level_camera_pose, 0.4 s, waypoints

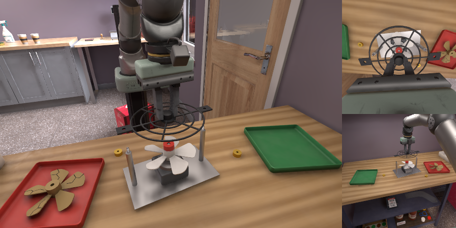R -16 208 368, 0 100 0, -91 0 -40, 24. Base. Camera 1258, -2 50 86, 100 3 0
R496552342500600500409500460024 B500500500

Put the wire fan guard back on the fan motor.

R496556342500600500409500460000
